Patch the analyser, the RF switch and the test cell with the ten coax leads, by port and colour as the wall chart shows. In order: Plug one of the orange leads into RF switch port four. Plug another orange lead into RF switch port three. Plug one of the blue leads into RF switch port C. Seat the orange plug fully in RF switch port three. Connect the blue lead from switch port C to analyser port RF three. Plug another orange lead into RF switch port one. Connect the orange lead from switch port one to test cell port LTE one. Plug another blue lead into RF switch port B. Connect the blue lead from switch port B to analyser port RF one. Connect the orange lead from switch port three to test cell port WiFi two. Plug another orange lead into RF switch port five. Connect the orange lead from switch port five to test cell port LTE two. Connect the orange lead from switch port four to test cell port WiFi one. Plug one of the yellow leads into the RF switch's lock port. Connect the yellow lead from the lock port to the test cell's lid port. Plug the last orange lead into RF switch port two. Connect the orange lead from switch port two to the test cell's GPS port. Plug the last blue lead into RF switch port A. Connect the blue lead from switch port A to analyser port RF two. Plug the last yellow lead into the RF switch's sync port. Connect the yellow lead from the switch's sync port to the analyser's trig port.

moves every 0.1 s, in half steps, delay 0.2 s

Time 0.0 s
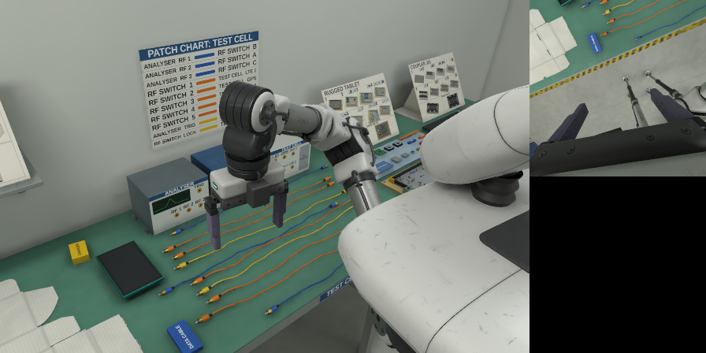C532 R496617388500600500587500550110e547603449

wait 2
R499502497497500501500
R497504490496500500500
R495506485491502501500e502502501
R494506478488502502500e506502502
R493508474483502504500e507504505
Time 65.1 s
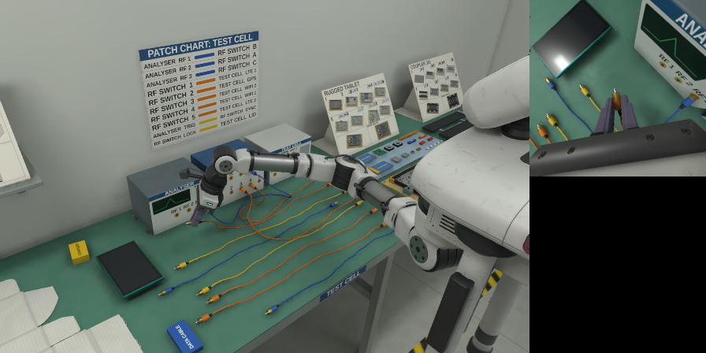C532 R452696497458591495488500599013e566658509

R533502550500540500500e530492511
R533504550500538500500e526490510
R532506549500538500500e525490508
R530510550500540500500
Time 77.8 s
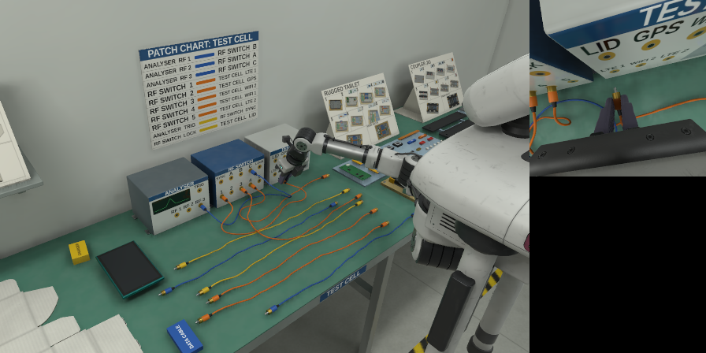C532 R522708575474591533578500562013e618660514

R495498512
R493498523
R488498526
R487498524
R484500521
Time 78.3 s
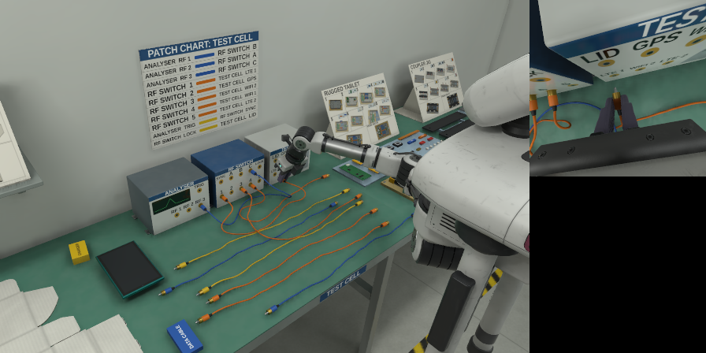C532 R521708578474591533578500562013e616660515

R487500521
R487500518
R487500518
R488500516
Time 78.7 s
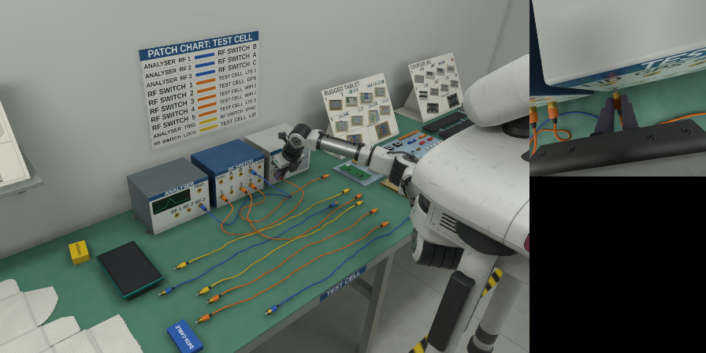C532 R519708582474591532578500562013e611660515

hold
hold
hold
R497500503
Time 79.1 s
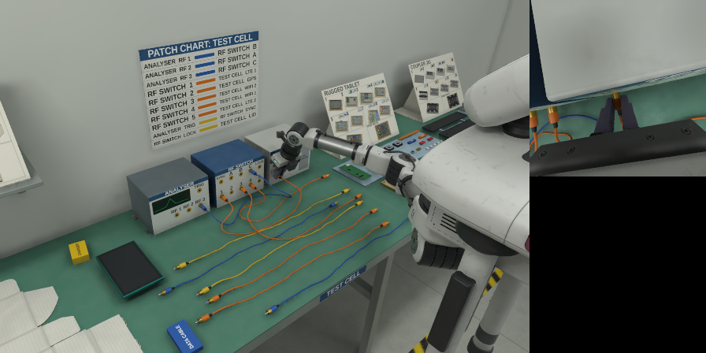C532 R518708583475591532578500562013e609660515

R501500498
hold
hold
hold
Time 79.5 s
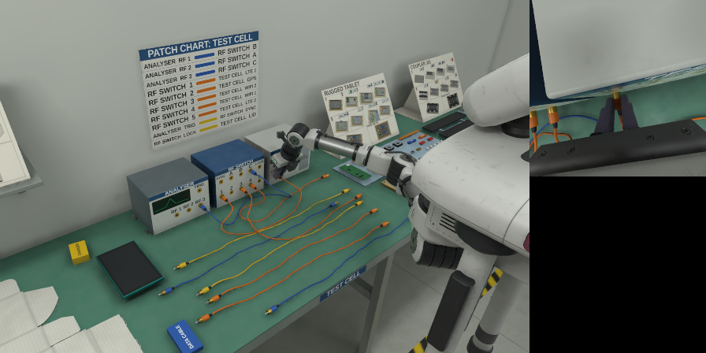C532 R518708583474591533578500562013e610660515

hold
R500500497
hold
R501498496
hold
hold
R501498496500498500515
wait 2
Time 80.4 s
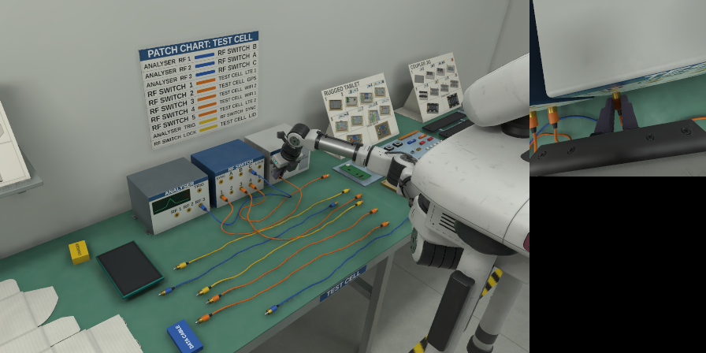C532 R518708583474590534578500562013e610661515

hold
hold
hold
hold
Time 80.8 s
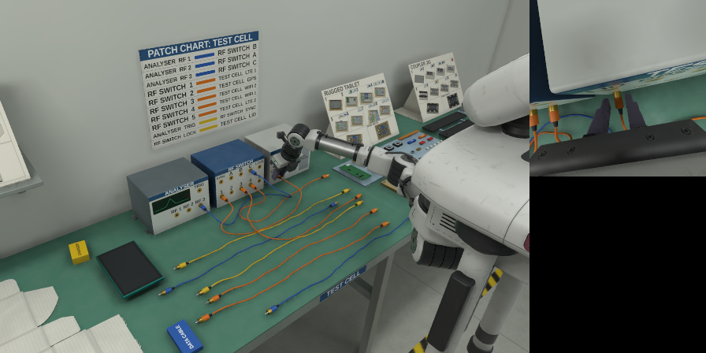C532 R518707583473590533578500563028e611661515

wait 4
R499502502
hold
hold
hold
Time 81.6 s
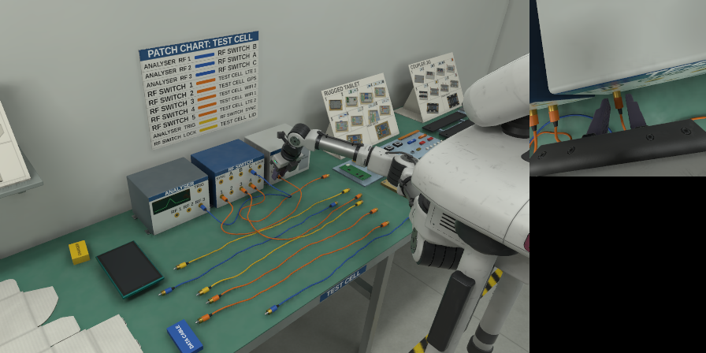C532 R518708583473590533578500563028e611661515

R507484492500502500503e510482501
R514468483500504500500e523476498
R525458477500514500500
R532464472500526500500
R535474472500534500500
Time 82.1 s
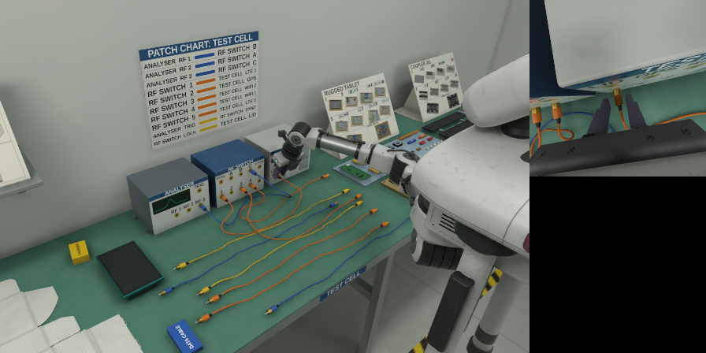C532 R519705581474590534579500562028e613658515

R532480475498536499500
R531484477498538499500
R532486475500538500500e517484499
R535490475500538500500e520484496
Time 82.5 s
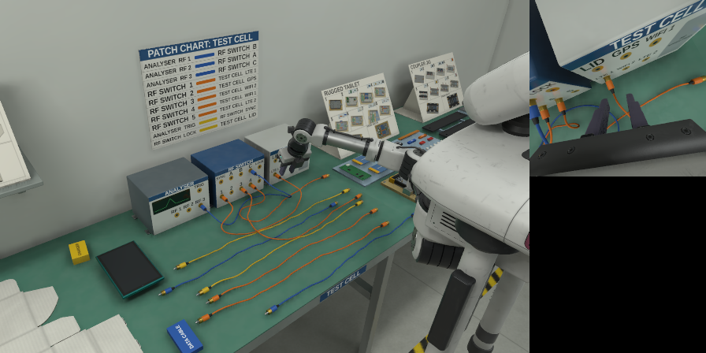C532 R526698576482590539590500543031e619655514

R535492475500538500500e517488496
R532494475500536500500e514490496
R535496475498536499500e514492496
R537498476497538500500e507494498
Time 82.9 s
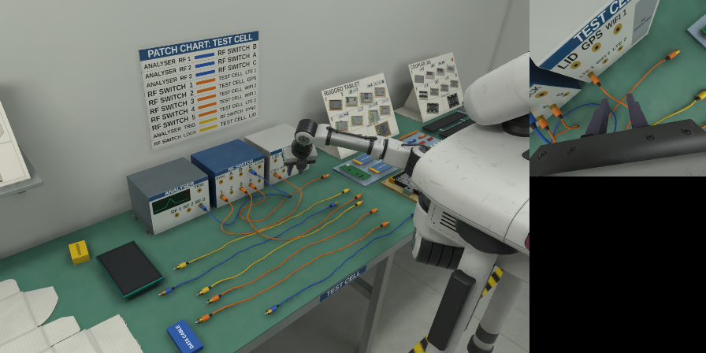C532 R533696570493590542599500516031e622652514

R535498475499538502500
R535502475500538500500
R535500475498538499500
R535504475498536499500
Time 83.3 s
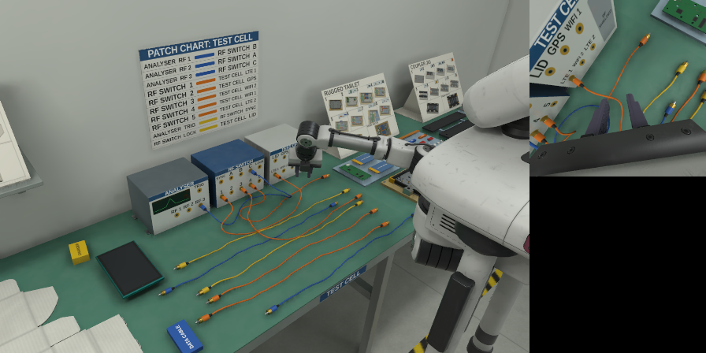C532 R541695565504591542599501489031e625651513

R535506475500536500500e507496498
R535508475500538500500e511482496
R534510474498538499500e508472497
R534514474498538499500e510468495
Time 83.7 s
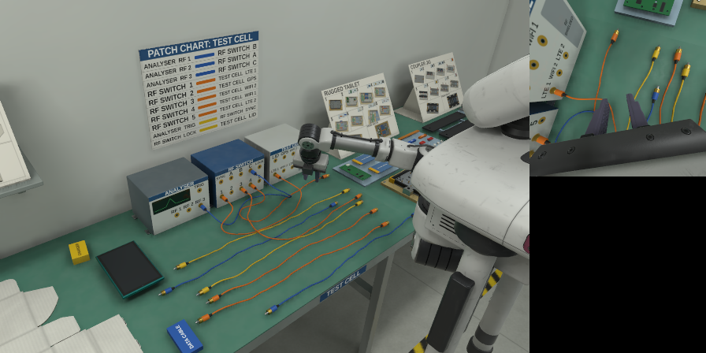C532 R548696560516591539593500463031e626651513

R532514475500536500500e507466495
R531516477500536500500e504468495
R531518477500536500500e504470495
R530524478498534499500e503484497
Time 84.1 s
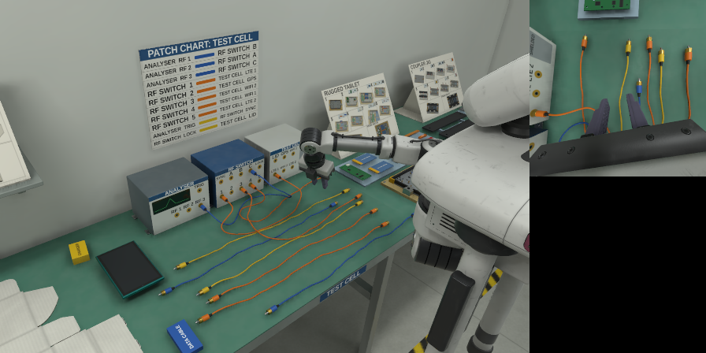C532 R555699554526590534579500439031e628645512

R527524481497528500500e503486497
R522526484499518502500e504482495
R517522486500510500500e507486495
R511514491
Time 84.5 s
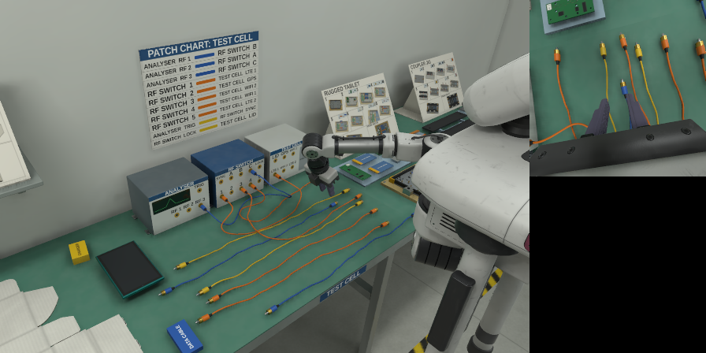C532 R562703550533591526562500422031e629640511

hold
hold
hold
hold
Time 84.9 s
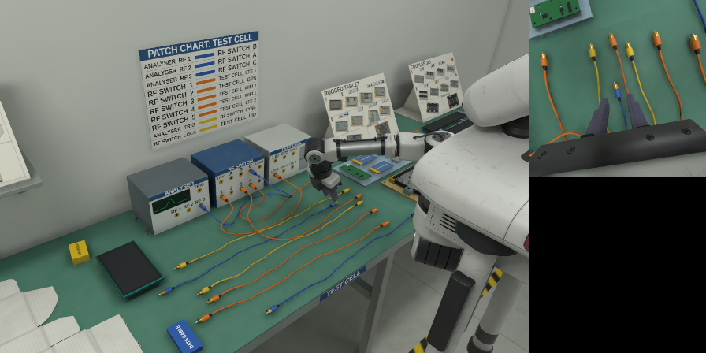C532 R564706548535591525558500419031e630639510

R503516508500496500500
R508532515500490500500
R511542518500488500500
R511542515500490500500
R508536509
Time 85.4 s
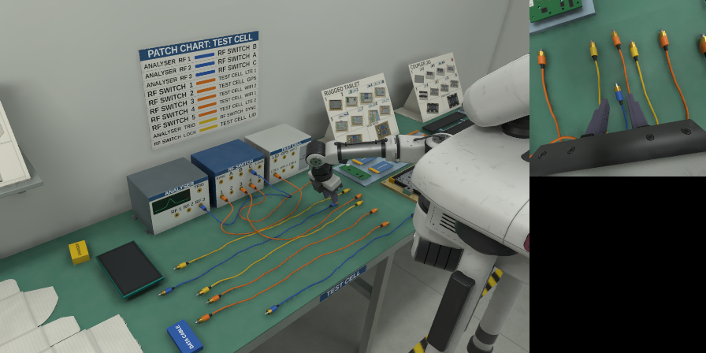C532 R565710550534591526562500422031e631640510

R503526505
R503516503
Re500498500
hold
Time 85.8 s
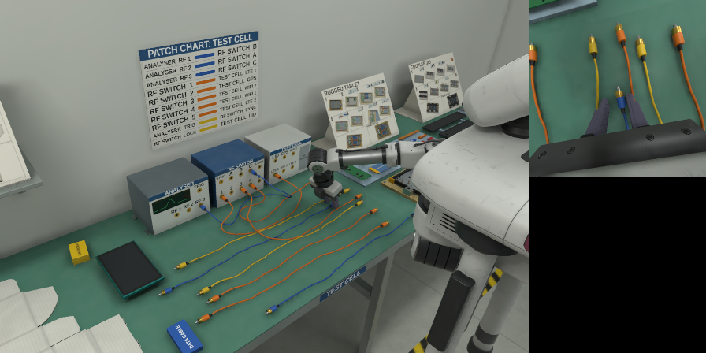C532 R566717552533591527564500423031e632645510

R501504498500500500469
hold
hold
hold
hold
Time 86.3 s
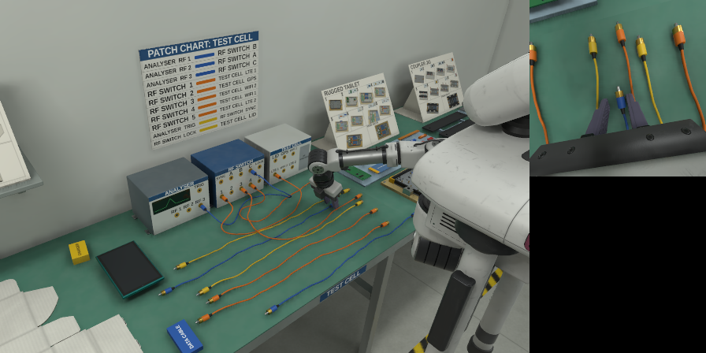C532 R566717552532591527565500424030e632644510

hold
hold
hold
R497484500
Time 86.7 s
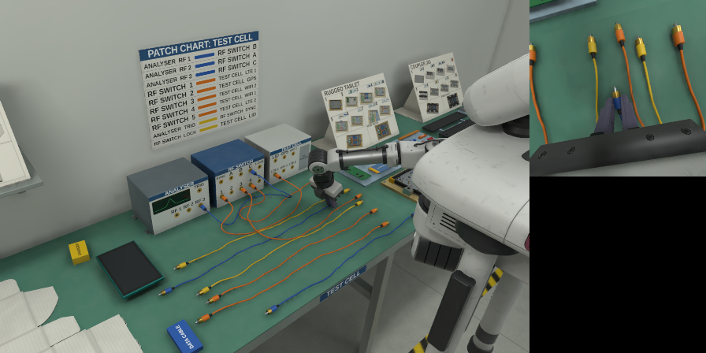C532 R567717552532591527564500424013e632644510

R491460498500496500500
R480436493500486500500e498464496
R470428489500474500500e497456495
R460434491500466500500e494458495
R454444495500462500500
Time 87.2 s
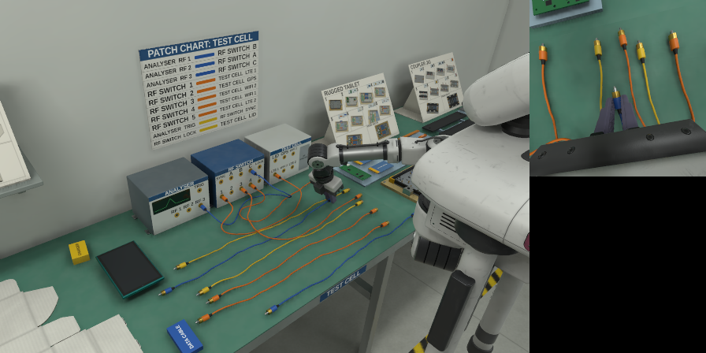C532 R565710551531591529568500426013e632640510

R449454495500460500500
R444460494500460500500
R440466496500460500500
R439470497500462500500
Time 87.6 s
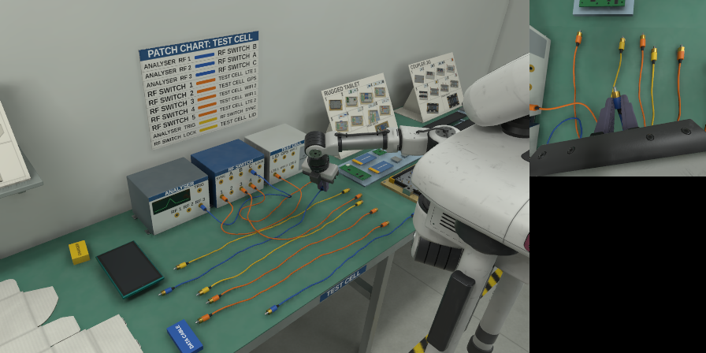C532 R555698550522591536585500447013e630633509

R436474497500462500500e472488505
R435478496500460500500e472490505
R432482496502460501500e471496506
R432486499502462501500e472502508
